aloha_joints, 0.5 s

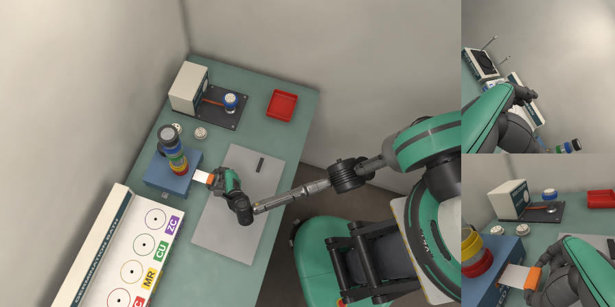R joints 25 6 -12 71 -47 -87 147, 560 -364 61, 62 -37 -69, -51 -86 0, 22, tips 15 20 124, 15 69 125, 6 45 62, -10 43 56, -22 42 50. L joints 11 28 6 137 56 -56 87, 461 121 453, 28 -96 -2, -95 -28 13, 96, tips 15 12 123, 21 -106 124, 4 -106 125, -13 -107 122, -28 -104 102. Torso joints 311. Camera 568 38 1199, -7 -39 -92, -98 19 0
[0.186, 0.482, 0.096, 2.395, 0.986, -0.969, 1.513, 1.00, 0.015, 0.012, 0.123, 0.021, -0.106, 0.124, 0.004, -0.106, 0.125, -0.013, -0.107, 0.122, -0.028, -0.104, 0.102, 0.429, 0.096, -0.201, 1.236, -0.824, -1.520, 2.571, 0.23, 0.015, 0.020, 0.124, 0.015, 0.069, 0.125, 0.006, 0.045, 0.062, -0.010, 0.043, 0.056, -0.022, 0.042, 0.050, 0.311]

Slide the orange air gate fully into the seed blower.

[0.186, 0.482, 0.096, 2.396, 0.986, -0.969, 1.512, 1.00, 0.015, 0.012, 0.123, 0.021, -0.106, 0.124, 0.004, -0.106, 0.125, -0.013, -0.107, 0.122, -0.028, -0.104, 0.102, 0.604, 0.102, -0.178, 0.976, -0.810, -1.419, 2.601, 0.07, 0.017, 0.040, 0.119, 0.018, 0.050, 0.119, 0.006, 0.045, 0.062, -0.010, 0.043, 0.055, -0.022, 0.042, 0.050, 0.311]
